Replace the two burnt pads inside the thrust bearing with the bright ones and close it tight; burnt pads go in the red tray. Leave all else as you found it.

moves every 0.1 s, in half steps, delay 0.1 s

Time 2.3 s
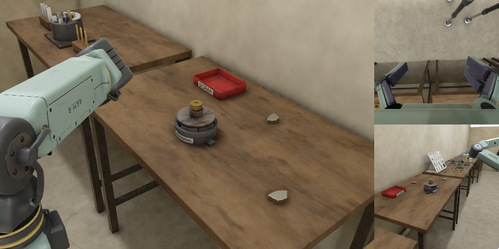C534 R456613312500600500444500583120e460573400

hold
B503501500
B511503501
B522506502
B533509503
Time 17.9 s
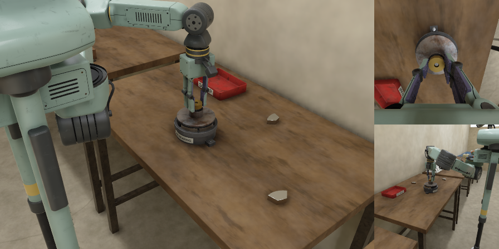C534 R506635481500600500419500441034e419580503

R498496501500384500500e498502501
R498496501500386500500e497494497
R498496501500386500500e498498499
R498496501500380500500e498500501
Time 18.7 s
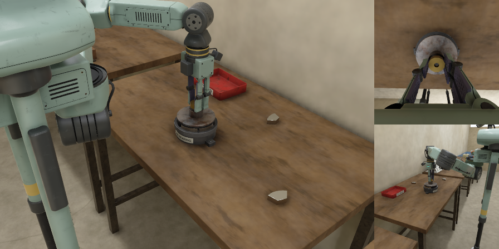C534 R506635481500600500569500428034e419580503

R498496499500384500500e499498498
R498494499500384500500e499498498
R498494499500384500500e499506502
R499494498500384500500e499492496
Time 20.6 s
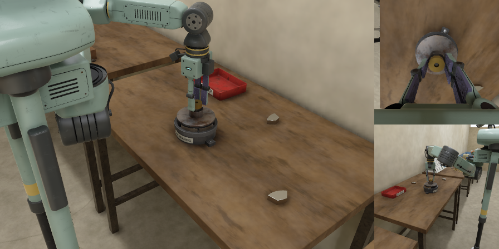C534 R506635481500600500553500585042e418575500

R500498500500508500500
R500496500500536500500
R499496498500568500500
R499498498500594500500
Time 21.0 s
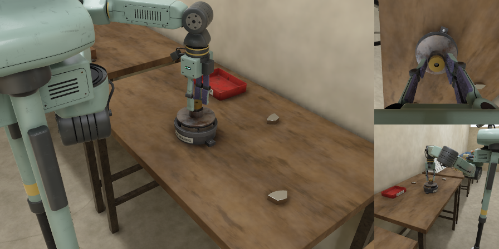C534 R506634481500600500562500578043e418576501

R500500500500610500500e513556523
R500500500500618500500
R500502500500616500500e511540516
R500500500502616499500e506516507
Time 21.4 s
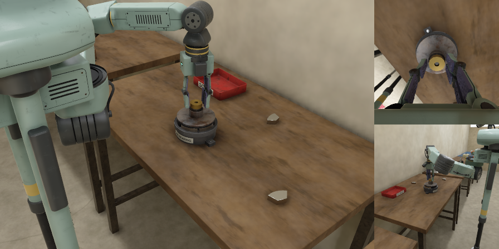C534 R506634481500600500599500514043e420587506

R500500500502616499500e502498499
R500502500501620502500e502502501
R500502500501618502500e499492498
R500500500500618500500e502506501
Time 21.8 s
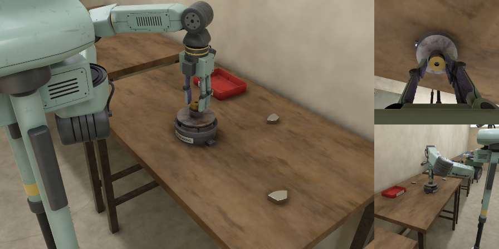C534 R506634481500600500575500434043e421589506

R500500500500620500500e498498499
R500500500500616500500e500502500
R500500500500618500500e498496499
R500500500500618500500e501504502
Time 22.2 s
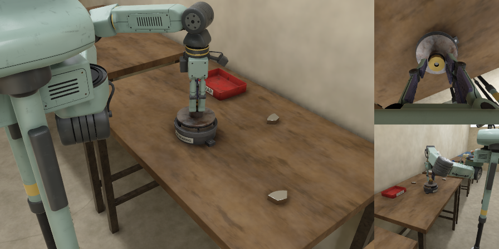C534 R506634481500600500498500400043e421589506

R500502500500616500500e500500500
R500500500500616500500e499496498
R500500500500618500500e500502500
R500500500500616500500e499496498
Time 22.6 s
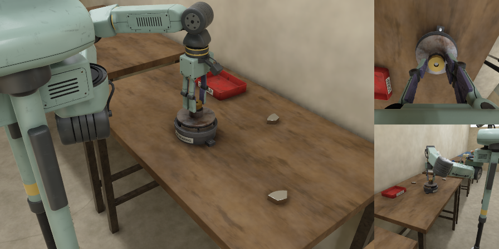C534 R506634481500600500423500436043e421589506

R500500500500616500500e502504501
R500500500501620502500e500496500
R500502500500616500500e502500499
R500500500500618500500e499496498
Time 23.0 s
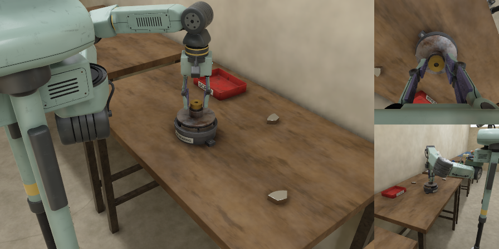C534 R506634481500600500401500516043e421589506

R500500500500620500500e503510503
R500500500500618500500e502500499
R500502500500616500500
R500500500500598500500e509524508
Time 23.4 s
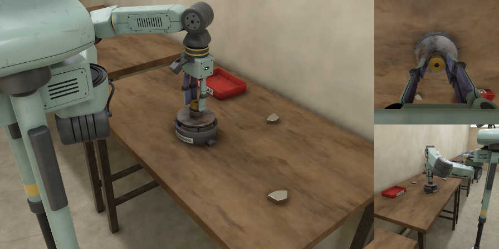C534 R506634481500600500449500586043e421590507

R500500500500578500460
R500500500502544499460
R500500500502514499460
R500500500500502500462
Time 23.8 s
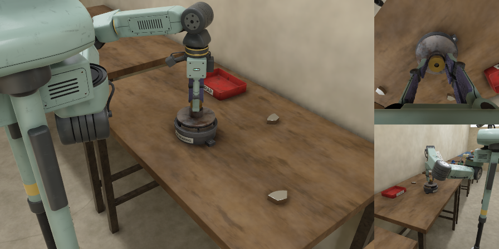C534 R506634481500600500503500600038e422595508

hold
hold
R500500500500492500500
R500500500500464500500
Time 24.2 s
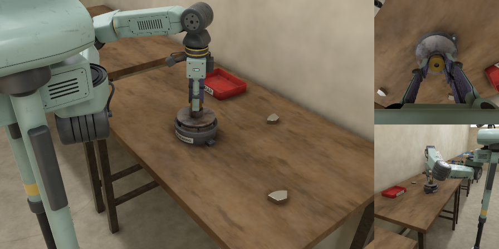C534 R506635481500600500504500600034e422595508

R500500500500432500500
R500500500500406500500
R500500500498390501500e489450483
R500498500500382500500
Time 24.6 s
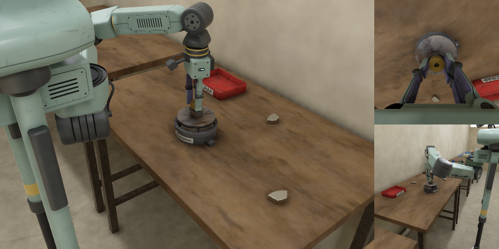C534 R506634481500600501462500592034e421590507

R500498500500380500500
R500498500500382500500e494470487
R501498502500382500500e499492496
R501498502500382500500e500500500
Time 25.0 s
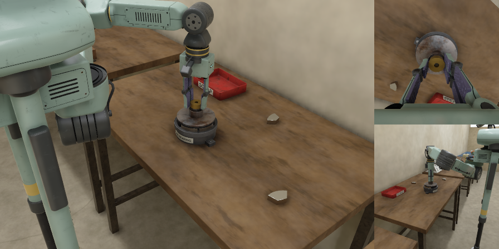C534 R506634481500600500405500531034e419580503

R501498502500384500500e501504502
R501498502500380500500e499494498
R498498501500380500500e498500501
R498498501502384499500e498496499
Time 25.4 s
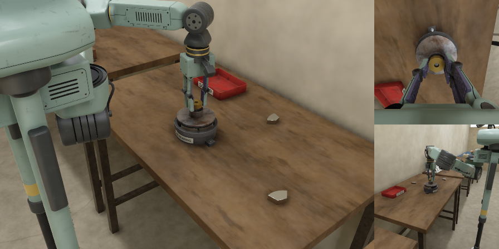C534 R506634481500600500415500447034e419579503

R498498501500382500500e498498499
R498496501500382500500e498500499
R498496501500380500500e499500498
R498496501500380500500e501506502
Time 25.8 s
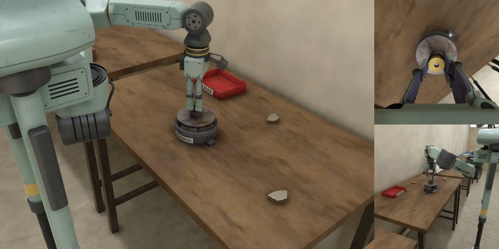C534 R506634481500600500484500401034e419579503

R498496501500382500500e501502502
R498496501500382500500e498496499
R498496499500382500500e500500500
R498496499500382500500e499494496
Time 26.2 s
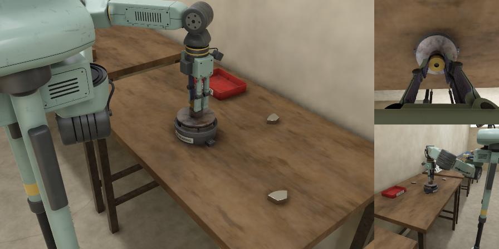C534 R506634481500600500565500424034e419579503

R498496499500382500500e502500499
R498496499500382500500e503508503
R498496499500382500500e500500500
R499494498500384500500e499490496
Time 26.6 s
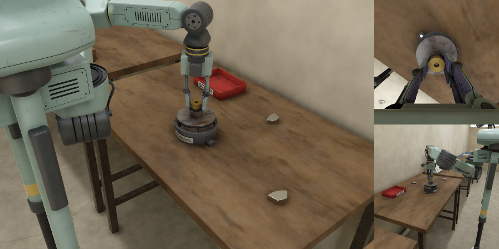C534 R506634481500600500600500501034e419580503

R499494498500384500500e498488494
R499494498500400500500
R499494498500418500500
R499494498500454500500
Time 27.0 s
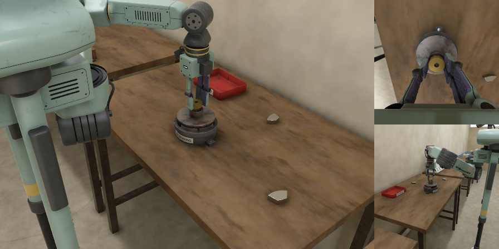C534 R506634481500600500568500573034e418577501

hold
hold
R500500500500500500500
hold
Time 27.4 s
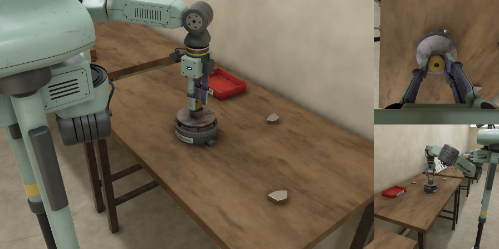C534 R506634481500600500552500585034e418573500

hold
hold
hold
R500500500500500500510
R500500500500500500509
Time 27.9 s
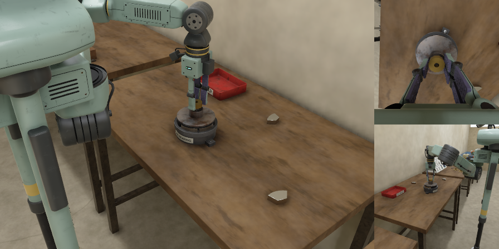C534 R506634481500600500552500586034e418573500

hold
hold
R500498500500516500500
R500496500500546500500
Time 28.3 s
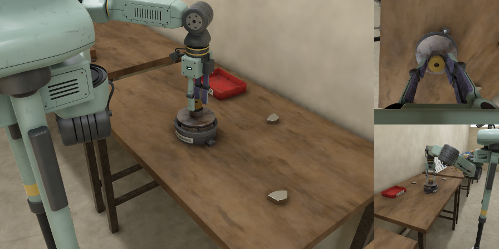C534 R506634481500600500553500585043e418573500

R500496500500578500500
R500498500500600500500
R500500500500614500500e512560526
R501502498500616500500
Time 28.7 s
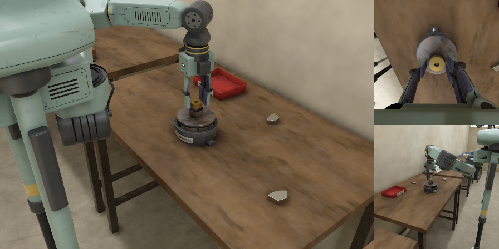C534 R506633481500600500592500540043e419580503

R500502500500616500500e511540516
R500500500501616502500e506514507
R500500500501618502500e502496499
R500502500500618500500e500502500
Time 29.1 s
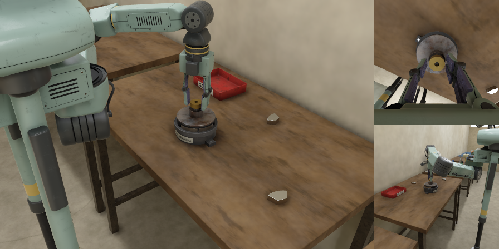C534 R506634481500600500590500456043e421589506

R500500500500616500500e498496499
R500500500500618500500e501506502
R500500500500618500500e500500500
R500500500500618500500e501504502
